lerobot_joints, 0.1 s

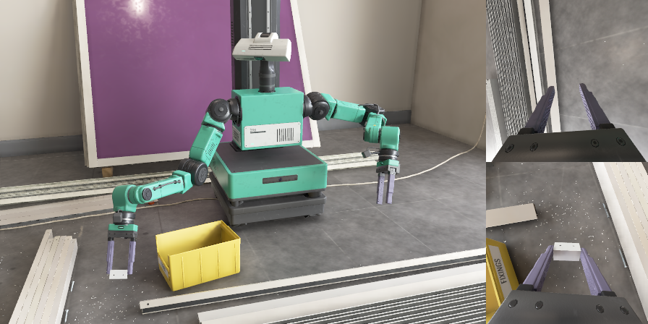R joints 24 26 36 65 19 -70 154, 466 -599 62, 50 -16 -85, -31 -95 0, 52. L joints -17 77 8 126 75 -62 120, 457 295 177, 40 -26 -88, -91 0 -41, 50. Torso joints 20. Camera 1699 -517 791, -92 23 -31, 25 97 -2
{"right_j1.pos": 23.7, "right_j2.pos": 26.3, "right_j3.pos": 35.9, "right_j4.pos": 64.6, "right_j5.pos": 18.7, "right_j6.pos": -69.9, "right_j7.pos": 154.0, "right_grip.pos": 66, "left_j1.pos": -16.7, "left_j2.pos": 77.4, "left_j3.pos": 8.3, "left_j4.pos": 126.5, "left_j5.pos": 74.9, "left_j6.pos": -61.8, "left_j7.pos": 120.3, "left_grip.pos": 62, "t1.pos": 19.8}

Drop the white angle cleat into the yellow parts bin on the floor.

{"right_j1.pos": 24.5, "right_j2.pos": 26.8, "right_j3.pos": 36.4, "right_j4.pos": 69.0, "right_j5.pos": 18.2, "right_j6.pos": -75.2, "right_j7.pos": 155.0, "right_grip.pos": 53, "left_j1.pos": -16.8, "left_j2.pos": 77.3, "left_j3.pos": 8.4, "left_j4.pos": 126.5, "left_j5.pos": 74.9, "left_j6.pos": -61.9, "left_j7.pos": 120.3, "left_grip.pos": 62, "t1.pos": 19.7}
